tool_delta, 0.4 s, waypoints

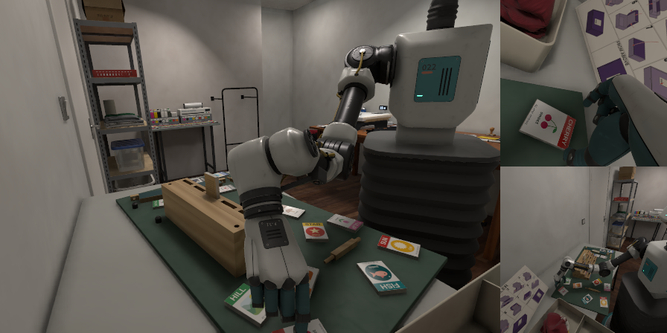R 42 307 297, 2 100 -3, 20 -3 -98, 43, tips 15 7 124, 15 87 126, 6 43 74, -10 40 66, -22 39 60. Base. Camera 387, -1 29 96, 100 4 0

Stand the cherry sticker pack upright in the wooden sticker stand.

R502504519502498493499t500500500i500501500m500500499r500500500l500500500 B500500500
